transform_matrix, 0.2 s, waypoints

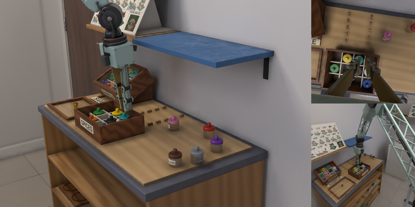R 786 -357 938, 11 0 -99, 0 -100 0, 21. Base. Camera 58 -1771 1480, 49 81 -33, 85 -53 -4
matrix: 0.994 0.004 0.112 0.786 0.004 -1.000 -0.004 -0.357 0.112 0.004 -0.994 0.938; gripper: 0.021
base: 0.000 0.000 0.000

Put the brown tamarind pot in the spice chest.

matrix: 0.994 0.004 0.106 0.784 0.003 -1.000 0.002 -0.413 0.106 -0.002 -0.994 0.941
